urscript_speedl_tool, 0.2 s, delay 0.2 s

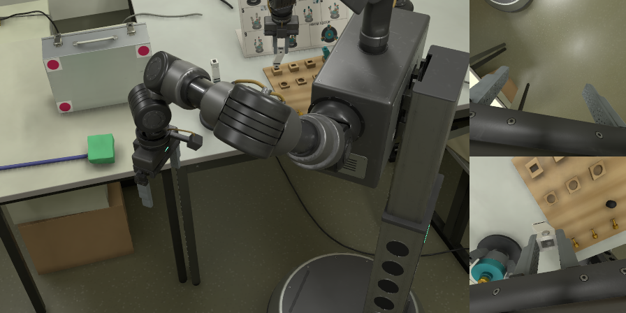R 114 1303 1776, 1 100 1, 100 -1 -1, 26. L -186 1011 921, 0 100 0, -42 0 -91, 110. Base. Camera 1494, -2 71 70, 100 3 0

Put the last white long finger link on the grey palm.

speedl(in_tool([-0.204, -0.147, -0.051, -0.01, 0.02, 0.36]), a=5) # right
rq_move(254) # right
speedl(in_tool([0.000, 0.000, 0.000, 0.00, 0.00, 0.00]), a=5) # left
rq_move(0) # left
set_base([0.000, 0.000, 0.00])
